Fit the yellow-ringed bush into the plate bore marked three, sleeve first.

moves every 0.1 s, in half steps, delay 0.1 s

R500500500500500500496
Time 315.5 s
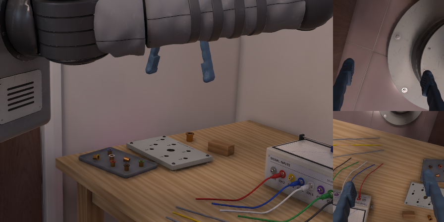C515 R514558539500600500413500549124e562510473 L362757509505599511574504433124e349611486

R497502506500508500500
R491506511500522500489
R484512523502540500500
R475520532502558498478
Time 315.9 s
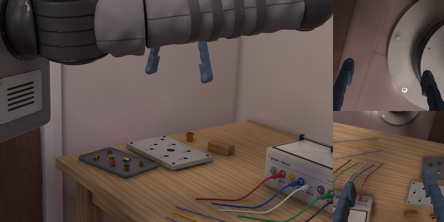C515 R513559541500600500419500559124e562511475 L362757509505599511574504433124e349611486

R468526543502576498500
R461532553502592496475
R457534558502602496500
R454538560502606496489e469542582
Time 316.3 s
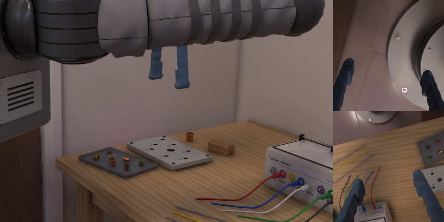C515 R508563548502600500452501588092e560514483 L362757509505599511574504433124e349611486

R454538560502608496500e465548581
R456538560502610496489
R457540558500610496500
R455540558500610496490e456534568
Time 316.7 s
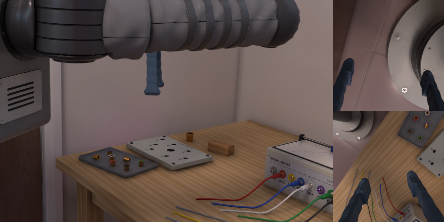C515 R499571560505600498525501597070e552523501 L362757509505599511574504433124e349611486

R455542556500608498500e454528564
R455542556500608498489e454524560
R455544556498608498500e453520556
R455544556498610498490e451528554
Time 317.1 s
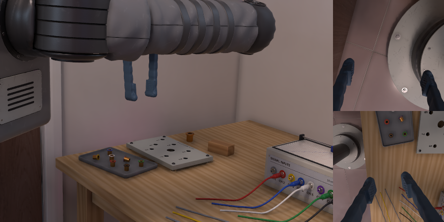C515 R492577569504600494574501567049e545527510 L362757509505599511574504433124e349611486

R457546556498610498500e452530548
R457546554498610498489e452538544
R457548554498608498500e452536538
R457550552498608500495e453544534
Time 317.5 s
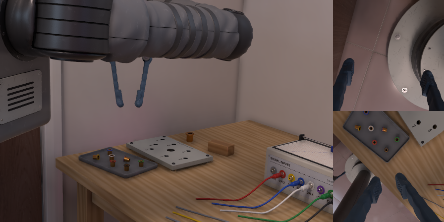C515 R483586580500600490600500498028e534533521 L362757509505599511574504433124e349611486

R457552550498608500500e455542528
R457554550498610502500e456550522
R459556551498610502500e460548518
R460560547500610502500e463550513
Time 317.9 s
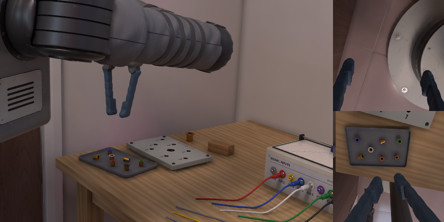C515 R477595588493599490582500443022e528539525 L362757509505599511574504433124e349611486

R462562545500610502500e467548507
R464564541500610502500e472548503
R469564537500604504500e476546498
R473564530502596504500e482542494
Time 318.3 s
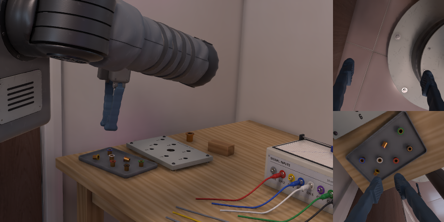C515 R470607597487599496522499402022e520549527 L362757509505599511574504433124e349611486

R480556522502584502500e489542491
R485550515502572502500e495532490
R489538509502554502500e497524490
R493528505502540502500e499518492
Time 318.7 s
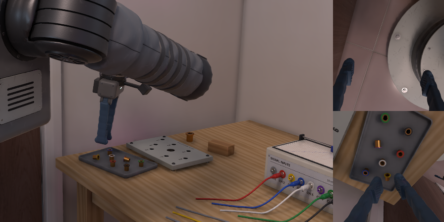C515 R467616600485599502480499402022e519554526 L362757509505599511574504433124e349611486

R496518504502524500500
hold
R500502500500504500500
R500500500
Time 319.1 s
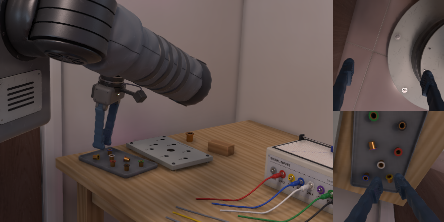C515 R466619600486599505466500406022e518557525 L362757509505599511574504433124e349611486

hold
hold
R498510500
R496526500
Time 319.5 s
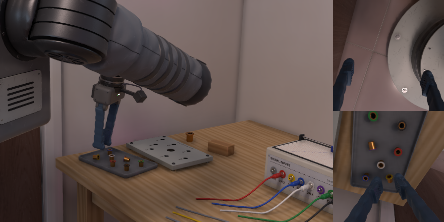C515 R466619600486599505466500406022e518557525 L362757509505599511574504433124e349611486

R494536499500502500500
R494536499
R496530500e496506498
R498526502e500498500
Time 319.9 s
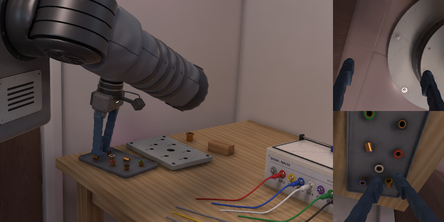C515 R465624600485599505465500406022e517560525 L362757509505599511574504433124e349611486

R498520502
R498514502
R498510500
hold
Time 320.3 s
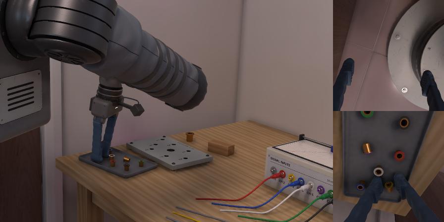C515 R465628600486599505465500406022e516560525 L362757509505599511574504433124e349611486

hold
R500500500500500500489
hold
hold
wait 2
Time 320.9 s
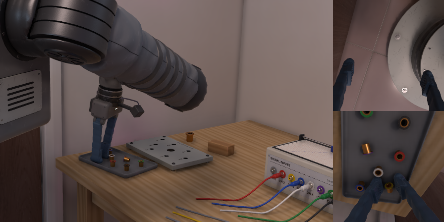C515 R465628600486599505465500406015e516560525 L362757509505599511574504433124e349611486

R500500500500500500495
hold
R500500500500500500495
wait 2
R500478500500498496500
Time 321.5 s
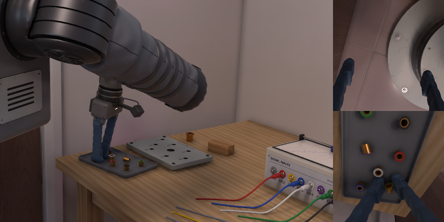C515 R465628600486599505465500406014e516560525 L362757509505599511574504433124e349611486

R504454500501496490500
R514428503500492480500
R526424506499488470500
R541442510497486464500e490410539
